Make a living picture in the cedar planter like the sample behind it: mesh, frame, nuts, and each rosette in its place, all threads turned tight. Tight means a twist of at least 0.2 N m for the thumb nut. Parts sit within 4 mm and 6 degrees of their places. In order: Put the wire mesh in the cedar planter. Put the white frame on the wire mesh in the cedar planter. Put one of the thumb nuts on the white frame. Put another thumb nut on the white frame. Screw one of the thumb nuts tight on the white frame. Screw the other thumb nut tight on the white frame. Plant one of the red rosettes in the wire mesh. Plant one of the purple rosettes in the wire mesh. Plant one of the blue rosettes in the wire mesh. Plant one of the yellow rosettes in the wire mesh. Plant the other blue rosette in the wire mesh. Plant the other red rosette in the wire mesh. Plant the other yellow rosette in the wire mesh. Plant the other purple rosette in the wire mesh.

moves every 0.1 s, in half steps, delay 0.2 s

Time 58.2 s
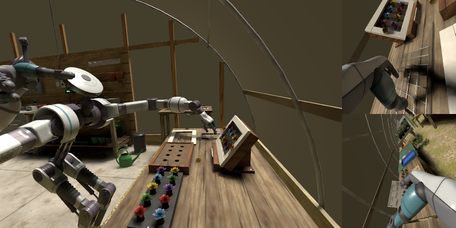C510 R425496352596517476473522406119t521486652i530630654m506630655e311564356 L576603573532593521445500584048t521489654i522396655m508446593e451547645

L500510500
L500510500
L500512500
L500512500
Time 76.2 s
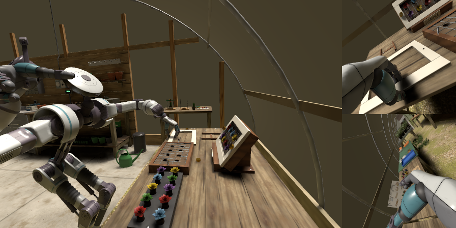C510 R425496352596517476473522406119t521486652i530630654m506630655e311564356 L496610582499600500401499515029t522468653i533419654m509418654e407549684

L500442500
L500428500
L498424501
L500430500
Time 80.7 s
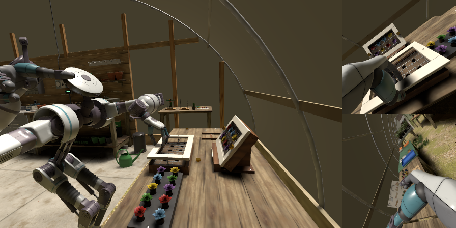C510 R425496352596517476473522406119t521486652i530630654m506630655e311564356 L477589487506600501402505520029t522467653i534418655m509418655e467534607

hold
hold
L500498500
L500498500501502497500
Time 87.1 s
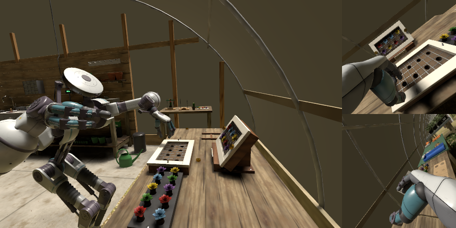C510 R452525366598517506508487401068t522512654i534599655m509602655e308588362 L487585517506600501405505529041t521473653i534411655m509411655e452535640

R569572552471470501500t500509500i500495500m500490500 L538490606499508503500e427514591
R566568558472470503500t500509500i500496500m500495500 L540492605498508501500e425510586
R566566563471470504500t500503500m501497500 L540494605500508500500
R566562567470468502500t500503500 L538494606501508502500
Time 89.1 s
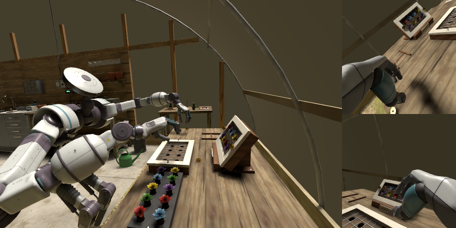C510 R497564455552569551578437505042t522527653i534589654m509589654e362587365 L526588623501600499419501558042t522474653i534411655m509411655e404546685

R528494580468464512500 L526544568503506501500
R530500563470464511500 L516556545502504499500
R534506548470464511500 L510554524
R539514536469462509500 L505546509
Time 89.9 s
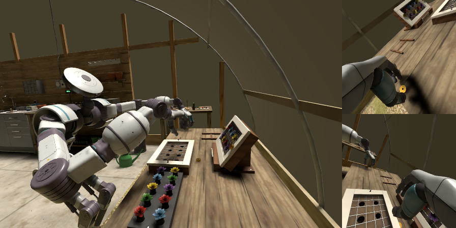C510 R511569478517593532565465568042t522527653i534589654m509589654e403576383 L533604639500600500422500562042t522474653i534411655m509411655e405550685

R563548491471462508500
R565554487470464507500
R562556484470466507500
R556556483471468506500e561462570
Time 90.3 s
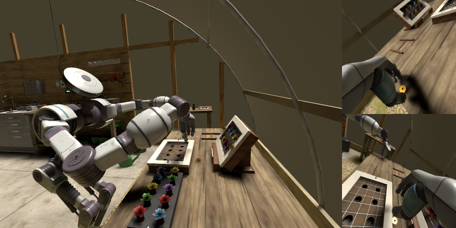C510 R523579475504599514544485589042t522527653i534589654m509589654e420571398 L533604639500600500422500562042t522474653i534411655m509411655e405550685

R542552485479476504500
R524544490489488501500
R510532493
R504514495
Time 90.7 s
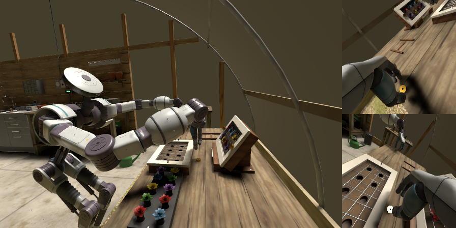C510 R532590472499600501527499596042t522527653i534589654m509589654e429567409 L533604639500600500422500562042t522474653i534411655m509411655e405550685

hold
R498500501
hold
L500502500
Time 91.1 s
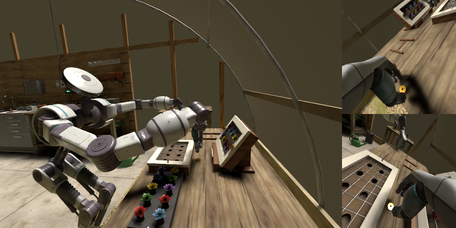C510 R532592471500600500528500596042t522527653i534589654m509589654e429567409 L533604639500600500422500562042t522474653i534411655m509411655e405550685

L498506501
L497510504
L497510504
L499510503
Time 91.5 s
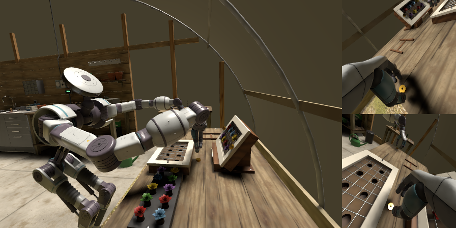C510 R532592471500600500528500596042t522527653i534589654m509589654e429568409 L532605640500600500422500562042t522474653i534411655m509411655e404550685

L498510501
L500510500
L500510500
L500510500
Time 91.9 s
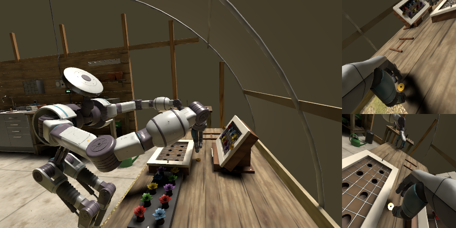C510 R532592471500600500528500596042t522527653i534589654m509589654e429568409 L532607640500600500422500562042t522474653i534411655m509411655e404550685

L500510500
L500510500
L500510500
L500510500
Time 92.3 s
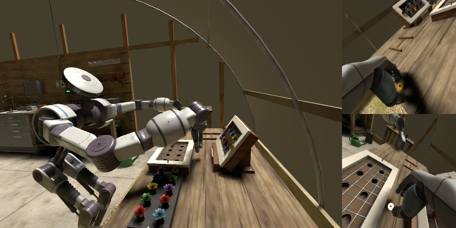C510 R532592471500600500528500596042t522527653i534589654m509589654e429568409 L532609640500600500422500562042t522474653i534411655m509411655e404551685

L500500500
hold
hold
hold
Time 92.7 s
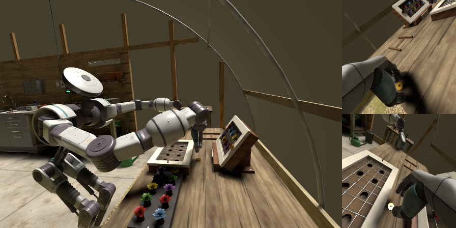C510 R532592471500600500528500596042t522527653i534589654m509589654e429568409 L532610640500600500422500562042t522473653i534411655m509411655e404551685

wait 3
Lt500499500i500502500m500502500
Lt500495500i500506500m500506500
Lt500492500i500509500m500509500
Lt500489500i500510500m500510500
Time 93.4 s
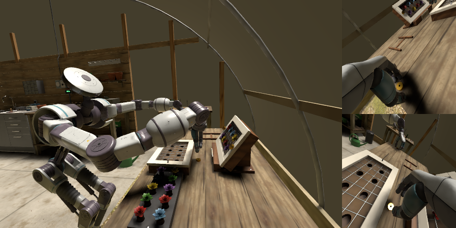C510 R532592471500600500528500596042t522527653i534589654m509589654e429568409 L532610640500600500422500562039t522472653i534413655m509413655e404551685

L500500500t500490500i500506500m500506500
Lt500492500i500506500m500506500
Lt500502500i500502500m500501500
Lt501492497i499507498m500505498
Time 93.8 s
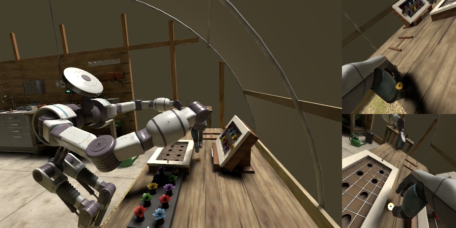C510 R532592471500600500528500596042t522527653i534589654m509589654e429568409 L532610640500600500422500562019t522462653i534422655m509423655e404551685

Lt502480493i498511496m500509495
Lt503471490i497514495m499513494
Lt503473490i497514495
Lt502475491
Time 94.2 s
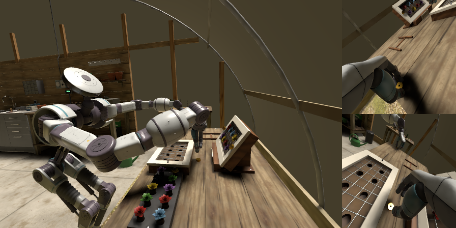C510 R532592471500600500528500596042t522527653i534589654m509589654e429568409 L532610640500600500422500562015t522460652i534424654m509426653e404551685

Lt501482494i498511496m500508497
hold
hold
R500516500 Lt501482495i499511497
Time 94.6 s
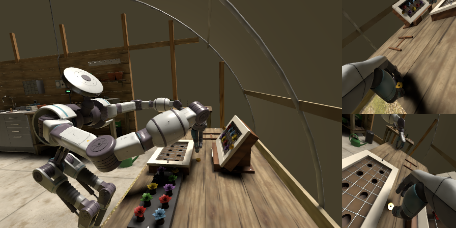C510 R532592471500600500528500596042t522527653i534589654m509589654e429568409 L532610640500600500422500562015t522460652i533424654m508426654e404551685

R500534500
R501550497
R501552497
R501542497 Lt501484495i498509497m500507497
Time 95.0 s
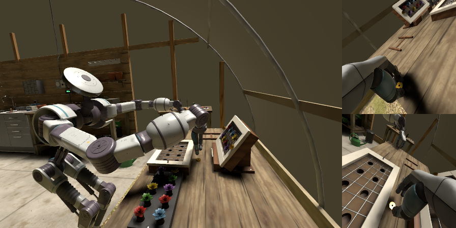C510 R532598471500600500528500596042t522527653i534589654m509589654e428571409 L532610640500600500422500562015t522460653i534424655m508426654e404551685

R500530500 Lt501485495
R500514500 Lt501486496m500506498
Li498508498
Lt501486496
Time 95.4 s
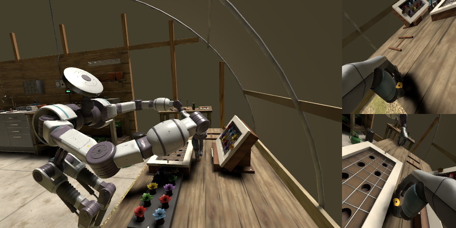C510 R532605471500600500528500596042t522527653i534589654m509589654e427575409 L532610640500600500422500562015t522460653i534424655m509426654e404551685

hold
hold
R500504500 Lt501488496
R500508500
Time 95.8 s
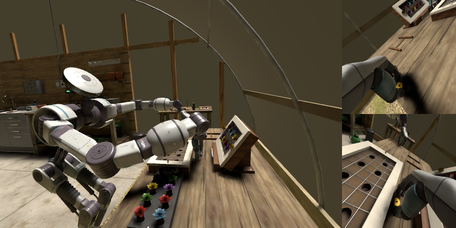C510 R532605471500600500528500596042t522527653i534589654m509589654e427575409 L532610640500600500422500562015t522460653i534424655m509425654e404551685

R500510500499500498500 Lm500505498
R499510498 Lt501487496m500506498
R499510498 Lt501485496i498508497
R500510500 Li498509497
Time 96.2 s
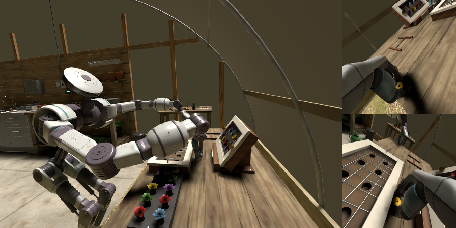C510 R532607471501600500528500596042t522527653i534589654m509589654e426576409 L532610640500600500422500562015t522461652i534424655m509426654e404551685

R500510500 Lm500506497
R500510500
R500510500
R500500500
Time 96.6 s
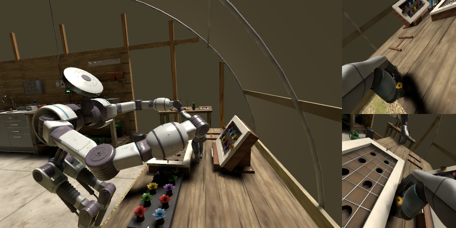C510 R532609471501600500528500596042t522527653i534589654m509589654e426577409 L532610640500600500422500562015t522461653i534424655m509426654e404551685

hold
hold
hold
hold
